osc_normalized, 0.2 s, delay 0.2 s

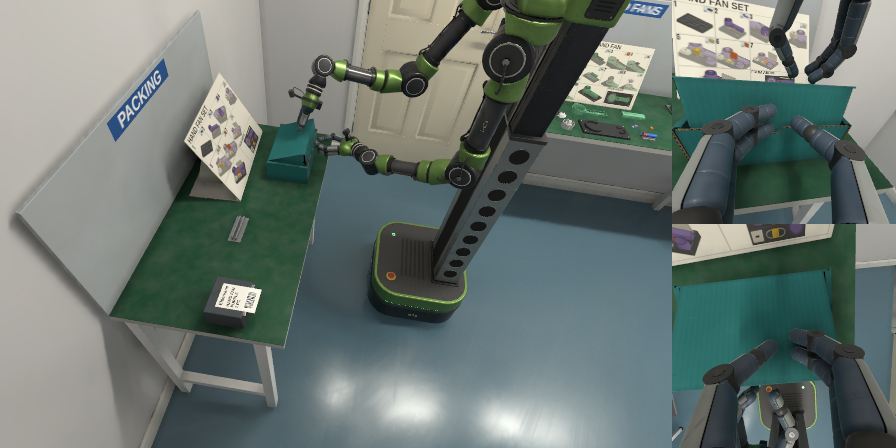R 654 -40 154, 29 0 -96, 1 -100 0, 13, tips 0 -16 145, 12 14 146, -12 15 147. L 568 -1 115, 98 -16 -15, -15 -99 3, 16, tips 0 16 145, 12 -17 147, -12 -18 147. Base. Camera 410 1179 1083, 3 -63 -78, -99 -14 8

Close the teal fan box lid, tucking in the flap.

[-0.022, -0.004, -0.107, -0.008, 0.162, 0.005, 0.80, 0.000, 0.000, 0.000, 0.000, 0.000, 0.000, 0.000, 0.000, 0.000, -0.006, 0.003, 0.003, 0.000, 0.000, 0.000, 0.78, 0.000, 0.000, 0.000, 0.000, 0.000, 0.000, 0.000, 0.000, 0.000, 0.000, 0.000, 0.000]
